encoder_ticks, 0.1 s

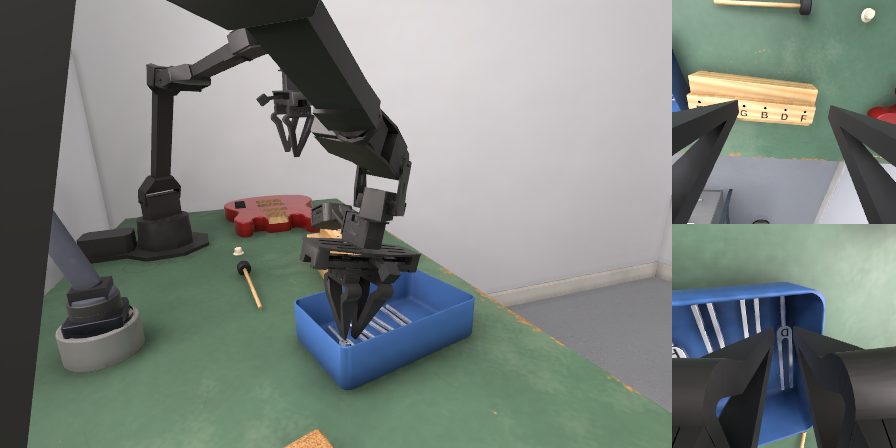R joints 45 18 99 9 76 -58, 301 -183 61, -27 -4 -96, -95 -17 27, 14. L joints 52 17 60 -3 105 51, 331 139 257, 0 7 -100, 0 100 7, 66. Camera 152 -547 302, 34 90 -27, 93 -36 -4
2560,2256,3173,2155,2910,1385,14,2640,2245,2736,2015,3247,2630,66

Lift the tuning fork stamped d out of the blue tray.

2566,2266,3205,2164,2863,1385,14,2640,2245,2736,2015,3247,2630,66
